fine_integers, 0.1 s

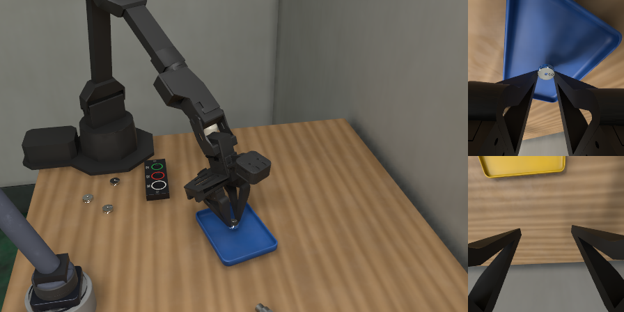R 396 -471 201, 2 -4 -100, 4 100 -4, 66. L 298 129 34, 18 -25 -95, 82 57 1, 21. Camera 174 -533 621, 15 82 -55, 98 -19 0
39614,-47102,20051,633,31170,-564,6600,29834,12920,3432,13272,25259,-1945,2113

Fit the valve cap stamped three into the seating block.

39610,-47091,20063,639,31171,-546,6600,28436,14951,5088,13326,25378,-1851,1847
